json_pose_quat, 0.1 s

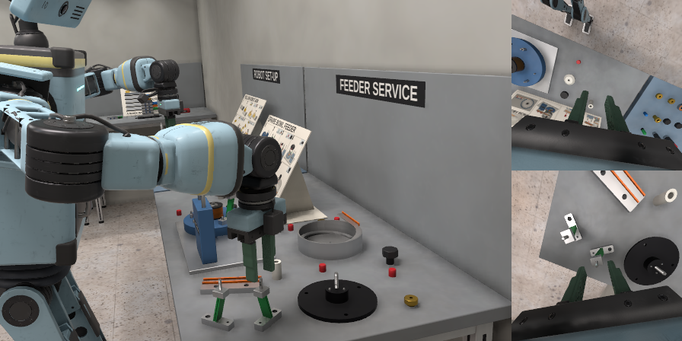R 401 -431 115, -1 0 -100, 79 61 -1, 39. L 324 358 241, 0 0 -100, -16 99 0, 31. Base. Camera 219 -1196 494, 23 94 -24, 97 -25 -6
{"right": {"position": [0.401, -0.431, 0.115], "rotation": [0.005, -0.441, -0.897, 0.003], "gripper": 0.039}, "left": {"position": [0.324, 0.358, 0.241], "rotation": [0.001, -0.078, 0.997, -0.002], "gripper": 0.031}, "base": [0.000, 0.000, 0.000]}

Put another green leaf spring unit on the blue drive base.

{"right": {"position": [0.401, -0.431, 0.113], "rotation": [0.005, -0.441, -0.898, 0.003]}, "left": {"position": [0.325, 0.358, 0.241]}}
